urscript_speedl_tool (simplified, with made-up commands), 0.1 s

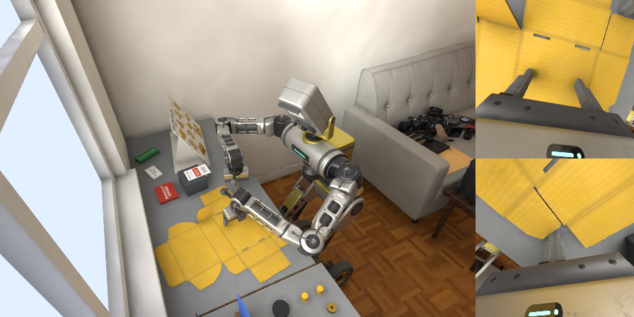R -82 987 1015, -4 100 7, -99 -3 -11, 0. L -90 982 828, -20 93 32, 86 0 52, 82. Base. Camera 1000, -5 62 78, 100 8 0

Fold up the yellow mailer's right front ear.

right: speedl(in_tool([0.005, -0.007, -0.044, 0.00, 0.00, 0.00]), a=5)
right: rq_move(255)
left: speedl(in_tool([0.000, 0.000, 0.000, 0.00, 0.00, 0.00]), a=5)
left: rq_move(65)
set_base([0.000, 0.000, 0.00])
